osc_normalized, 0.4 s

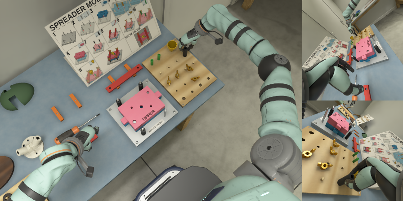R 532 -440 52, 0 -2 -100, 49 87 -1, 5, tips 13 28 104, 13 54 105, 6 37 62. L 436 85 147, 0 0 -100, -52 86 0, 27, tips 13 -12 105, 13 -67 105, 6 -37 62. Base. Camera 191 33 959, 27 -22 -94, -64 -77 0

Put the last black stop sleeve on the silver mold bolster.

[-0.026, 0.039, 0.110, 0.000, 0.001, 0.007, 1.00, 0.000, 0.012, -0.003, 0.000, -0.010, -0.003, 0.000, 0.001, -0.016, 0.000, 0.000, 0.000, 0.000, 0.000, 0.000, 0.32, 0.000, 0.000, 0.000, 0.000, 0.000, 0.000, 0.000, 0.000, 0.000, 0.000, 0.000, 0.000]
